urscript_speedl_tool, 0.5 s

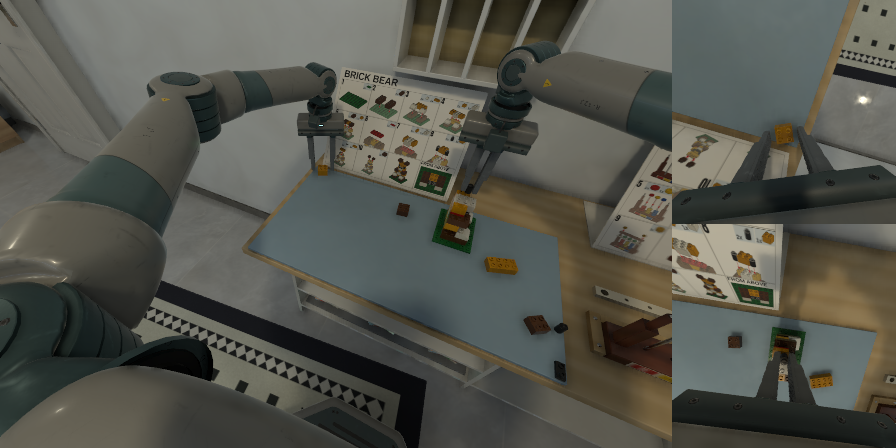R 321 433 498, 0 100 0, 91 0 -42, 14. L -43 539 722, 0 100 0, -100 0 0, 48. Camera 578, 0 75 66, 100 0 0

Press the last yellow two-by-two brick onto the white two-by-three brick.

speedl(in_tool([0.001, -0.001, 0.020, 0.00, 0.00, 0.00]), a=5) # right
rq_move(255) # right
speedl(in_tool([0.001, 0.001, 0.011, 0.00, 0.01, 0.00]), a=5) # left
rq_move(248) # left
